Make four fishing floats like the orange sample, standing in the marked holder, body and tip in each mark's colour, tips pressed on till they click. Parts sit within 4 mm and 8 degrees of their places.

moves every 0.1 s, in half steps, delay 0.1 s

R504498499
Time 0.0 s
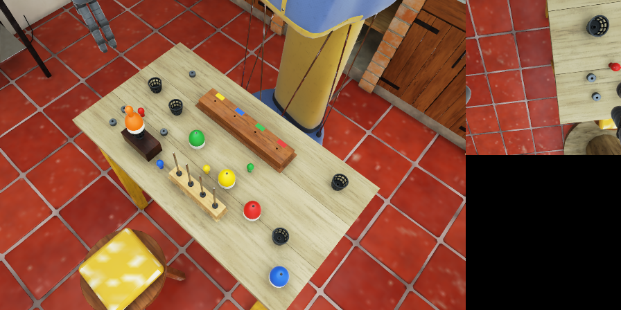C562 R400685456500600500560500420152t500408677i515590678m485590678e389585561

B499503500
B498509500
B496518500
B493528500
B491536500
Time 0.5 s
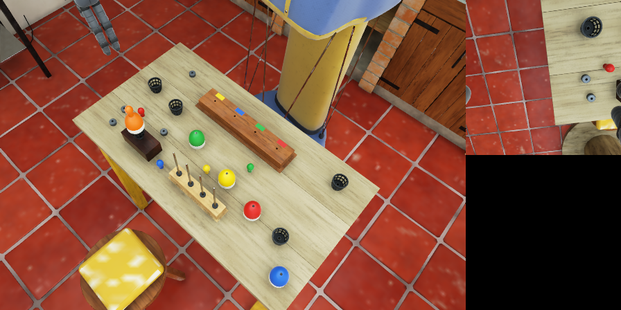C562 R404686453501600500559500420152t500408677i515590678m485590678e392585558

B489543500
B487551500
B486556501
B485560501
B484563500
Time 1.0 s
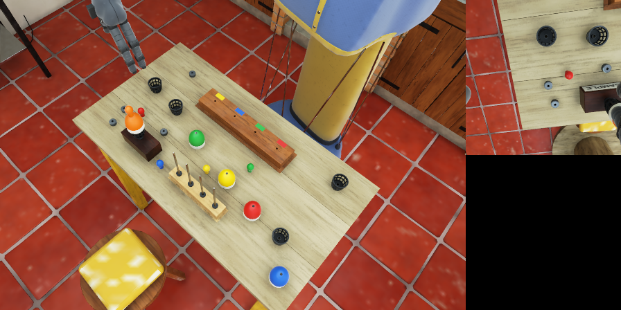C562 R427685434500600500560500420152t500408677i515590678m485590678e412585541

B483566500
B483566501
B484565501
R502496500 B485562500
B485559500
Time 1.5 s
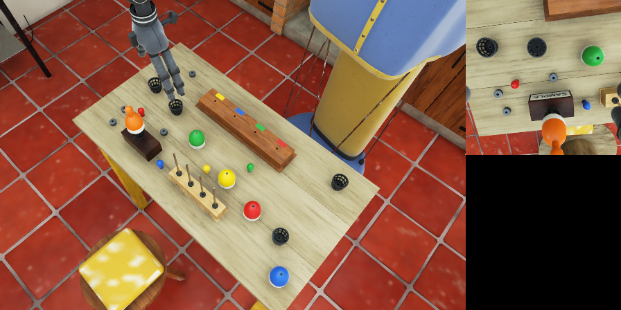C562 R456685411500600500560500420152t500408677i515590678m485590678e440585518

B487553500
B488547500
B490539500
B492532501
B494523501
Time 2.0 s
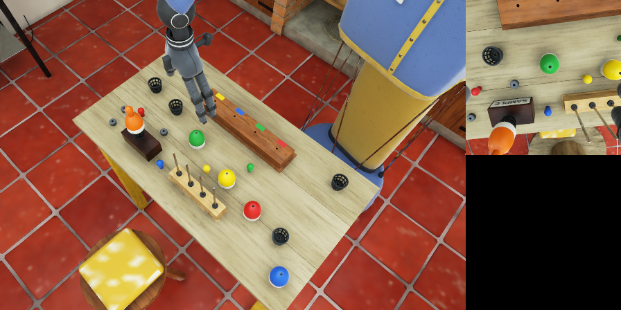C562 R476685394500600501560500420152t500408677i515590678m485590678e463585501

B496514500
hold
hold
hold
hold
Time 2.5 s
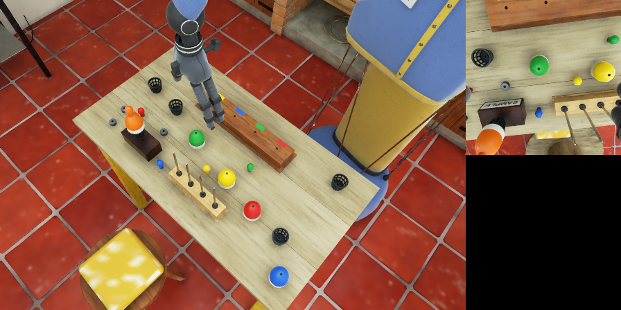C562 R480685391501600500560500420152t500408677i515590678m485590678e468586497

hold
R504486489500496500500t500506500i500494500m500494500e505480493
R501478482500492500500t500512500i500488500m500488500e512458486
R500482474500480498500t500511500i500489500m500489500e514450476
R501492469500468498500t500509499i500490499m500490499e514456470
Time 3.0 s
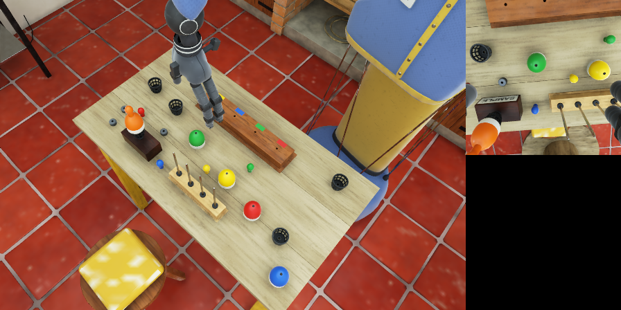C562 R480683388501600500564500423140t500418677i515581679m485581679e469580494

R501498464500466498500t500507499i500490499m500490499e515456463
R499500464500466498500t500506500i500489500m500489500e516458461
R499500464499464496500t500506500i500488500m500488500e518458459
R501500465499464496500t500507500i500488500m500488500e520462457
R499500466500464498500t500508500i500488500m500488500e514476457
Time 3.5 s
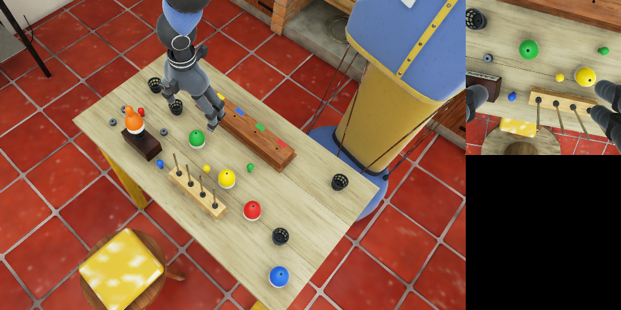C562 R479683379504600502586497449112t500429677i515563678m485563678e474567483

R499502466500464498500t500508500i500488500m500488500e508492458
R501504464500464498500t500509500i500488500m500488500
R499506464500464498500t500509500i500488500m500488500
R499506464502464498500t500510500i500488500m500488500
R501506465502466498500t500509500i500488500m500488500
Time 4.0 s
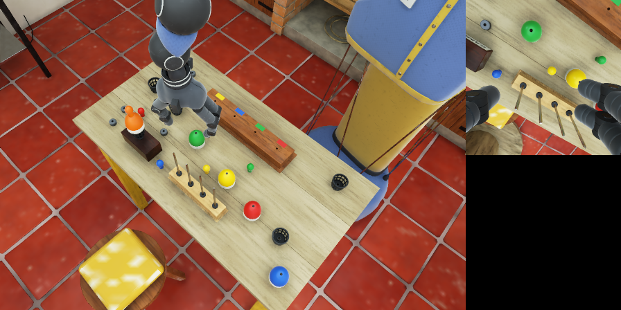C562 R477685369506600504598495481080t500442677i515545678m485545678e477563471

R501508465502466500500t500509500i500488500m500488500
R501508465502464500500t500512500i500488500m500488500
R501510465502464498500t500512500i500488500m500488500
R501510465502464498500t500512500i500488500m500488500e507512452
R501510467502464500500t500512500i500489500m500489500
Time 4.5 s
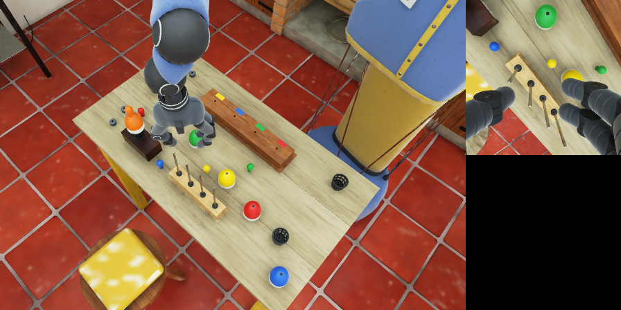C562 R477688359507599508598492516045t500459677i515527678m485527678e481562457

R499512468502466500500t500512500i500495500m500495500
R501514469502466500500t500512500i500496500m500496500
R500516472502466500500t500512500
R501514478502472500500t500502499i500496499m500496499
R502514484500478500500t500507496i500492497m500492497
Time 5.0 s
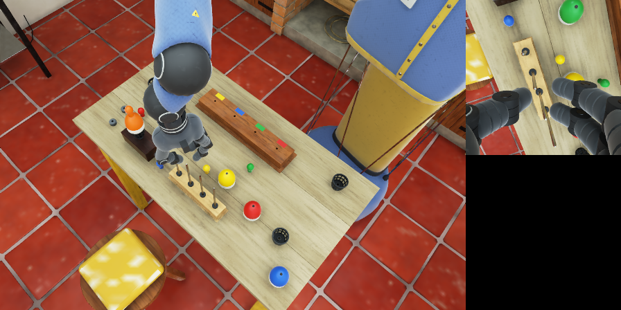C562 R476693351505599513588490546018t500478677i515518678m485518678e484563443

R502516488t500502500i500499500m500499500
R503518491500496502500t500508499i500497499m500497499
R503510495t500512497i500494498m500494498
Rt500500501i500503501m500503501
hold
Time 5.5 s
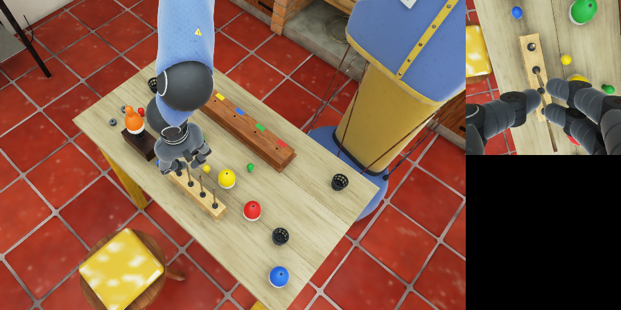C562 R476697349504599513584490553000t500488674i515511676m485511676e486566438

hold
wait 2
R504496499
R506494497
hold
hold
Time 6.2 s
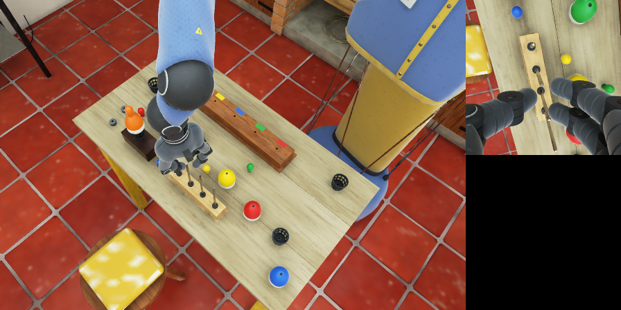C562 R476697349503599513584490553012t500482676i515517678m485517678e486565438

hold
R502518502
R503538504e491526495
R503554504498502500500e489536492
R502560502
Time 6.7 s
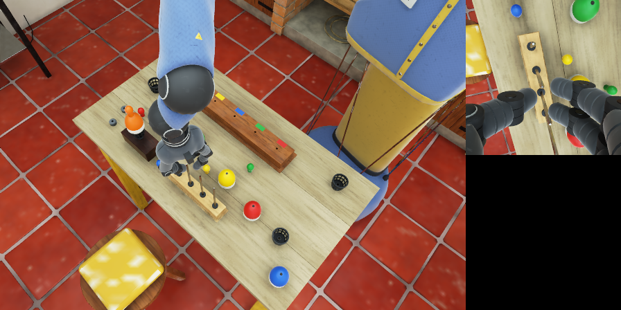C562 R476701349503599513584490553012t500482676i515517678m485517678e485568437

R502564502
R502560500e482558491
R504552499e479566495
R504542501e483554496
R502528500
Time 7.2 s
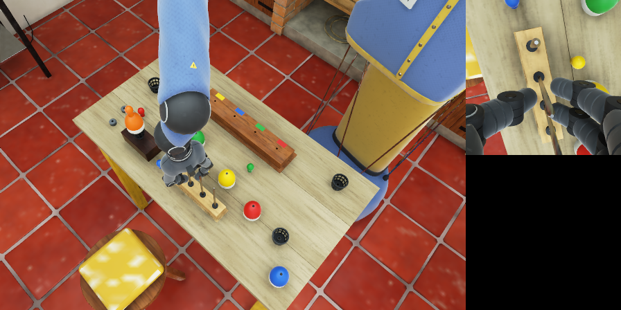C562 R476718349504599513584490553012t500482676i515517678m485517678e481581436

R504516499
R504506499
R502500500
Rt500504500i500496500m500496500
Ri500495500m500495500
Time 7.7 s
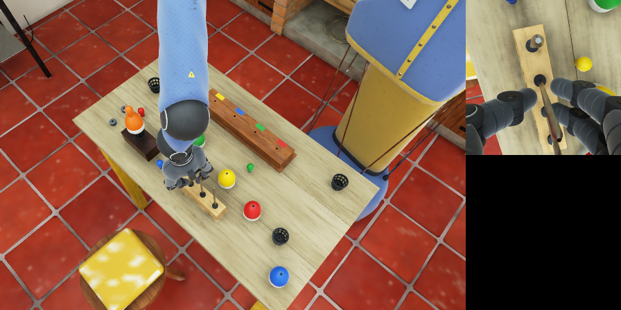C562 R476723349503599512584490553012t500482676i515517678m485517678e479585436

Rt500504500i500495500m500495500
Rt500504500i500495500m500495500
Rt500504500i500495500m500495500
Rt500504500i500495500m500495500
Rt500501500i500499500m500499500
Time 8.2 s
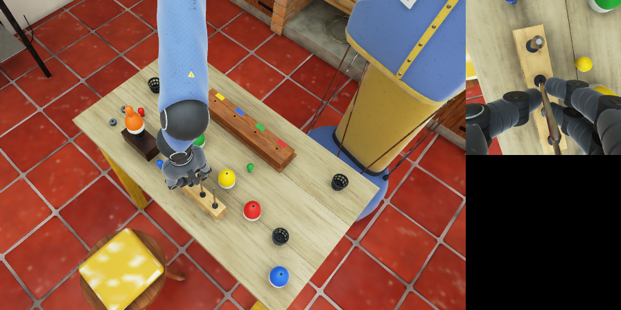C562 R476723349503599512584491553000t500488676i515510678m485510678e479585436

Rt500502499i500498499m500499499
R504494499t500503498i500497498
R504472499t500504498i500495498m500497499
R504444499
R506418501t500503499
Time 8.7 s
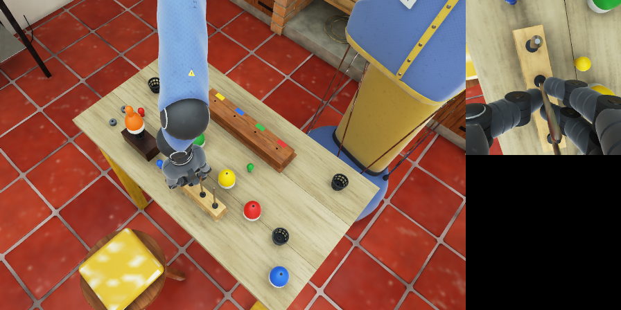C562 R476721349503599512585491553000t500489676i515509678m485507677e480583436

R513406506
R537414519502510500500
R565438530502518500500e501468530
R583466538502520500500e495482533
R591486543502522498500e489498534
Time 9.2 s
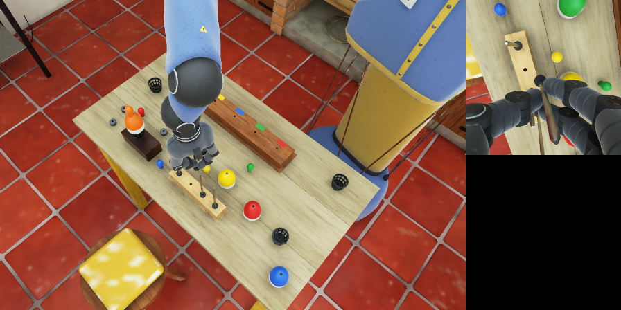C562 R483700353504599512588491547000t500489676i515509678m485505677e481571444

R594500544502522498500e486510528
R596508544502522498500e486516524
R593514542502522500500e485520521
R596518544500522500500e485524519
R594522544500522498500e486528514
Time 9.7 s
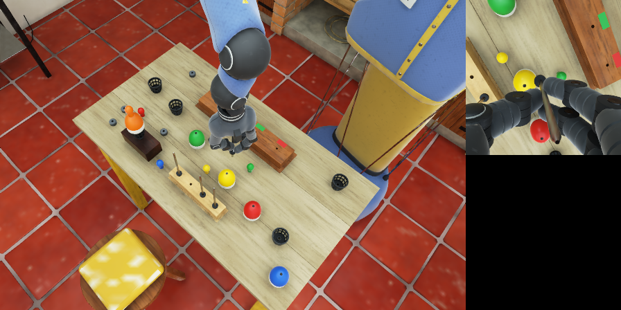C562 R508700365506599511596492528000t500489676i515509678m485505677e478572452

R591524543502522498500e487532506
R587528541502520498500e488532502
R581528538500518498500e490530500
R568528532502516498500e491530495
R552524522502510498500e493524495
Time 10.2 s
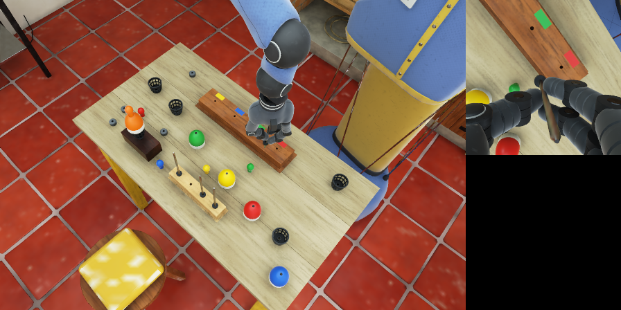C562 R532707376507599509599492508000t500489676i515509678m485505677e475578453

R537520515500504498500
R522512509
R511504504
R504500501
hold
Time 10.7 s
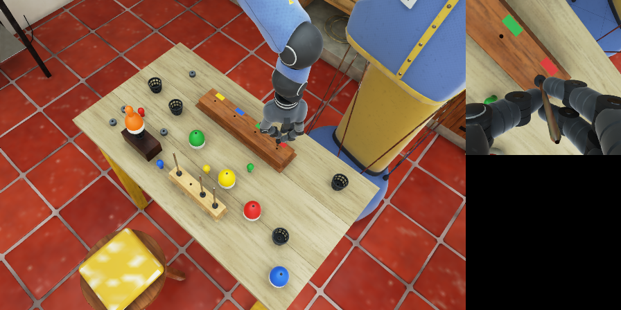C562 R541712380509599509600491504000t500489676i515509678m485505677e474582451

hold
R504502497
R503506495
R503508495
R502510498
R502512500
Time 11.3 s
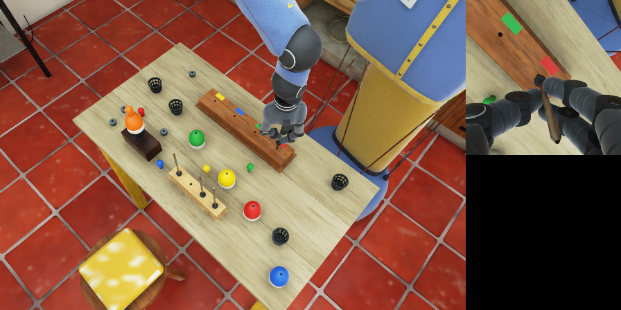C562 R541714380509599509599491504000t500489676i515509678m485505677e474583450

R502512500
R502506500
R504500499
hold
hold
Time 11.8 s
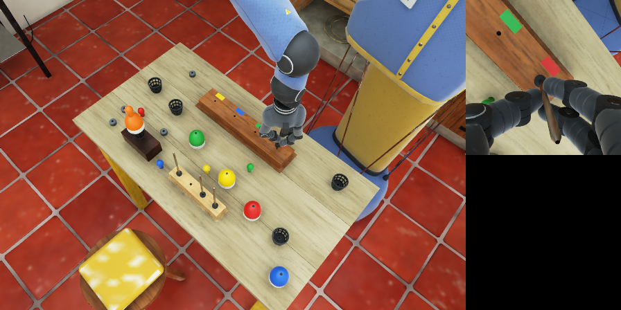C562 R541717380509599509599491504000t500489676i515509678m485505677e474586450

R504508499
R504518499500500502500
R504522499
R504520499
R504514499
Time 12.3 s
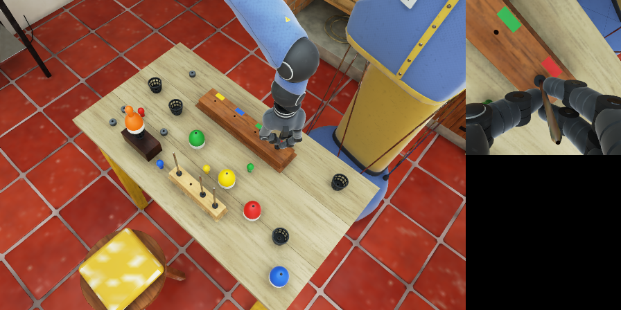C562 R541721380508599509600491504000t500489676i515509678m485505677e474588448

R504506499t500502500i500497499
R504502499t500501500i500499500
Rt500499500i500501500m500501500
Rt500498500i500502500m500503500
Rt500496500i500503500m500504500
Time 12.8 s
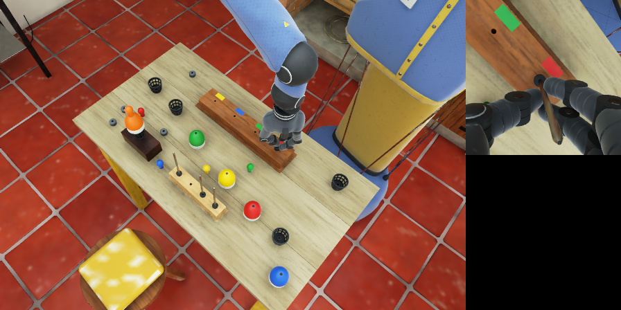C562 R541723380508599509600491504000t500488676i515510679m485505677e474590447

Rt500495500i500504500m500505500
Rt500495500i500506500m500508501
Rm500507501
Rm500505501
hold
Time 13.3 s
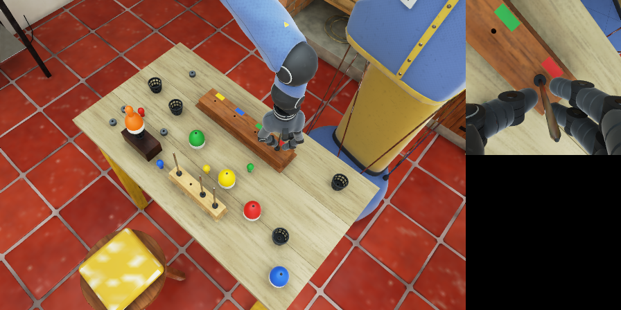C562 R541723380508599509600491504011t500482677i515516678m485515678e473590447

Rm500502500
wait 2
R502466500e503474510
R502432500e507450519
R504408501e508440529
R504398501e511436533
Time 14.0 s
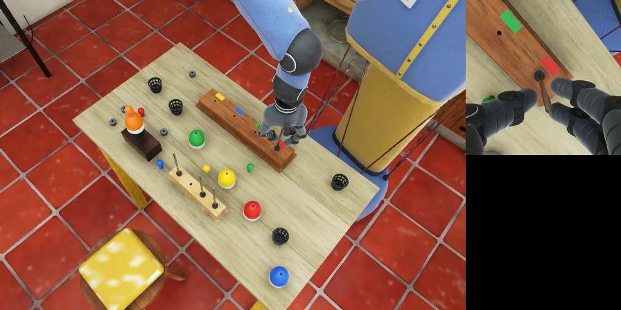C562 R541713379508599509600492504012t500482677i515517679m485517678e474584449

R497394496e513434534
R490400487e514440528
R466424463e514458512
R442454438e515472492
R430476424e526460474
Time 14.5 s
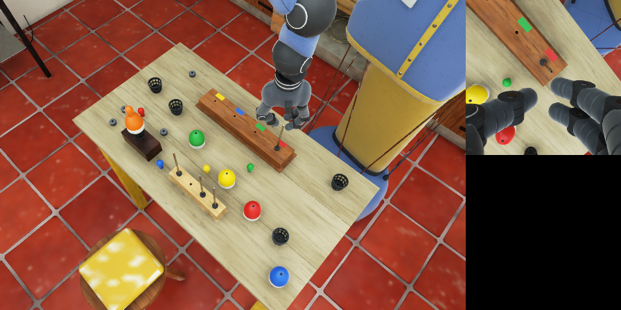C562 R535689374508599509600492504012t500482677i515517679m485517678e478567456

R427488422e527464464
R425494422e516490461
R426500424e512508458
R426506424498500500500e511514454
R426510424e512518448
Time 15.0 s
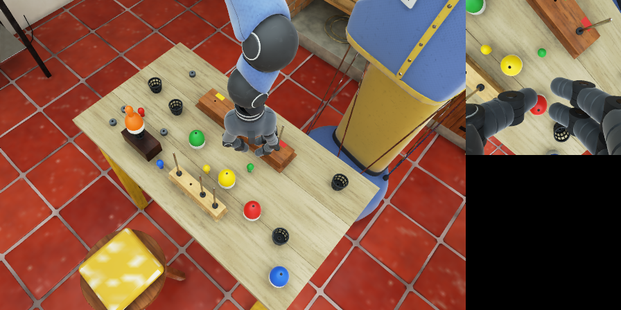C562 R514687353509599510599490504012t500482677i515517679m485517678e484562446

R430516426e514522443
R435522431
R447524441
R459526456
R474524474
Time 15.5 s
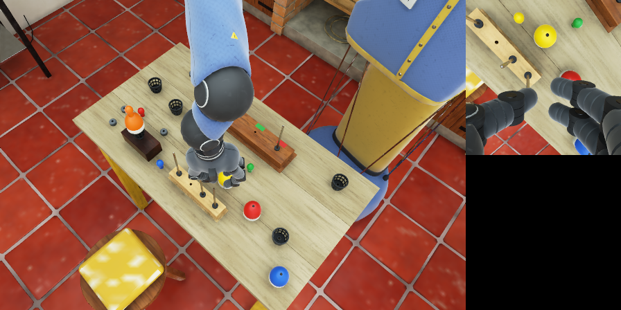C562 R496693335510599510599490504012t500482677i515517679m485517678e488567431

R488520488
R497512496
hold
hold
hold
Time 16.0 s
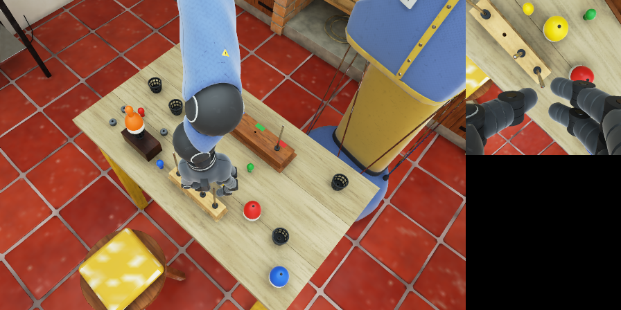C562 R492697332509599509599491504012t500482677i515517679m485517678e488571428

R504498499
R504502499
R504518499
R504536499
R504552499e494534485
R504560499e493540483
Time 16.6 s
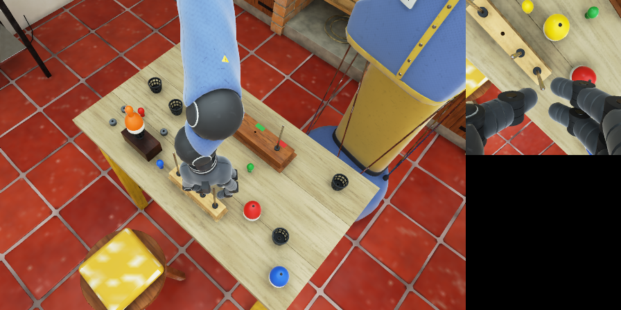C562 R493701332509599509599491504012t500482677i515517679m485517678e488574427

R504562499e492544485
R504560499e492544487
R502550500e494538489
R502538500
R504528499
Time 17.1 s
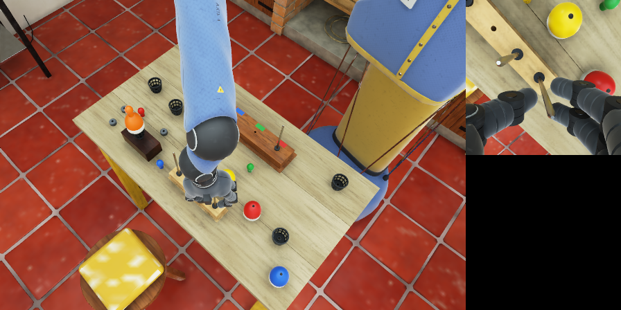C562 R493718332509599510599491504012t500482677i515517679m485517678e486583423

R504518499
hold
R502500502
Rt500504500i500495499m500496500
Rt500505500i500494499
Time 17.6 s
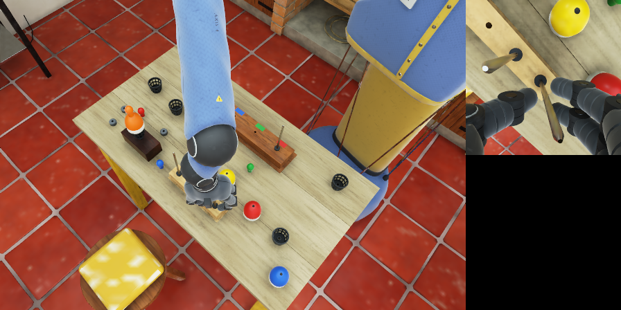C562 R493723332509599509600491504012t500482677i515517679m485517678e485587423

Rt500505500i500494500m500495500
Rt500505500i500495500m500495500
Rt500505500i500495500m500495500
Rt500504500m500495500
Rt500502499i500498499m500499499
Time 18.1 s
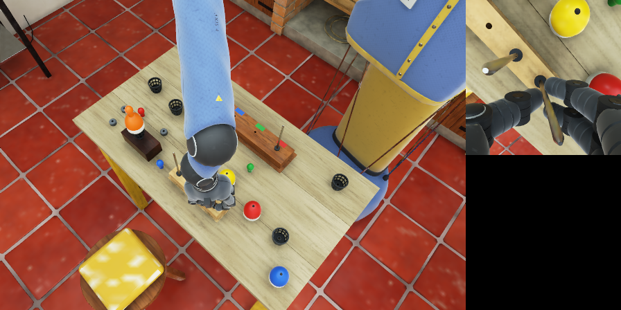C562 R493723332509599509600491504000t500489677i515510678m485510678e485587423

Rt500503498i500497498m500499499
hold
Rt500504498i500495498m500498499
R504492499t500504499m500498500
R504470499
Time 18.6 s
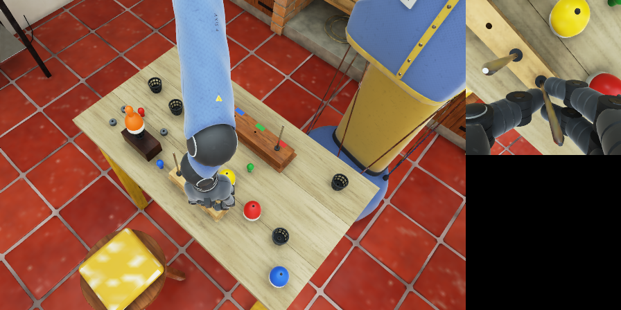C562 R493723332509599509600491504000t500490676i515510678m485508677e485587423

R502446500
R504420501
R507406509e511444517
R519414533e501444536
R533436560e488460554
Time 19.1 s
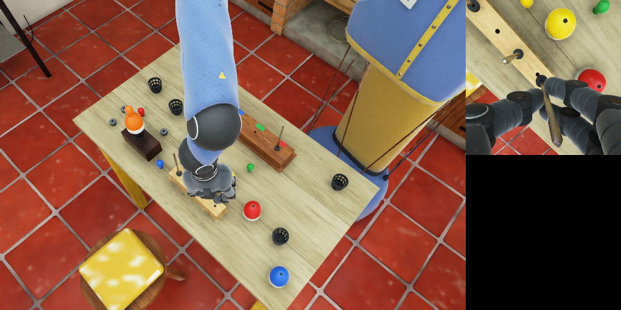C562 R493707333509599509600491504000t500491677i515510678m485506677e486576427

R540464579e480476566
R544486588e476488568
R548500592e474498567
R548506590e475502564
R548512590e477508562
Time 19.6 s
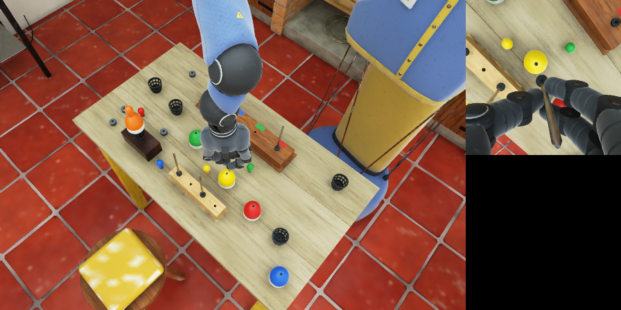C562 R504698354508599508600492504000t500491677i515510678m485506677e481568446

R548518590e477512562
R546522590e478516558
R544524586e480518554
R543528582e482520551
R540528577e485522545
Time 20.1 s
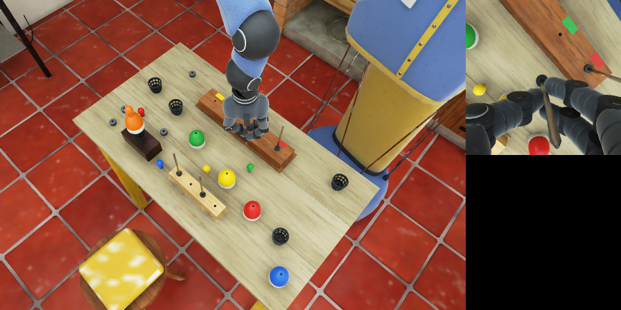C562 R516704378508599508600491504000t500491677i515510678m485506677e475570463

R534524562e487522534
R527522546e488520526
R519518530e492516515
R513514516
R507506507
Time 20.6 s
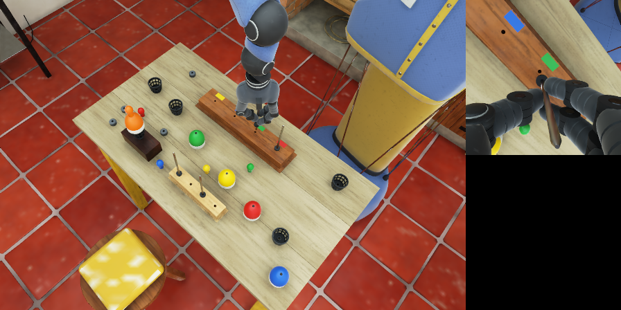C562 R524711394509599509600491504000t500491677i515510678m485506677e472575472

hold
hold
R500500500
R498502498
R498504498
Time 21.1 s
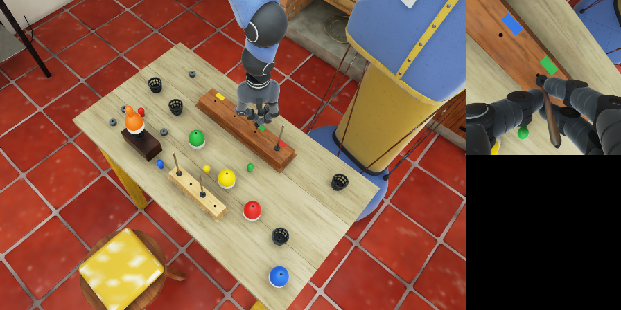C562 R524712395509599509599491504000t500491677i515510678m485506677e472576472

R500504498
R502506500
R502510500
R502512500
R502512500
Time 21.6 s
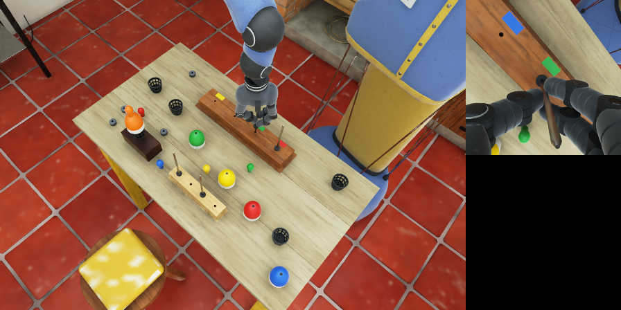C562 R523715395509599509599490504000t500491677i515510678m485506677e471577471

hold
hold
hold
hold
R506508499498500502500
R506518501499500504500
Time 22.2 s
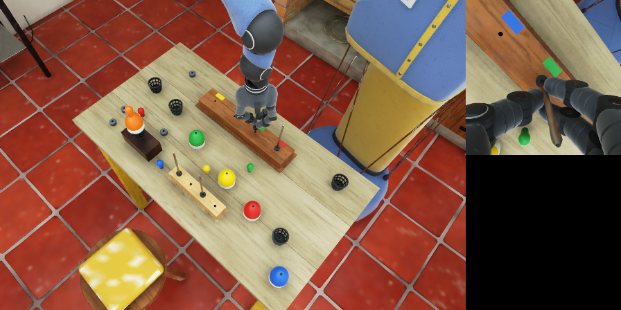C562 R523717395509599509599491504000t500491677i515510678m485506677e471579471

R506522501
R504518499500500502500
R502512500
R502508500t500502499i500496499
Rt500501500i500499500
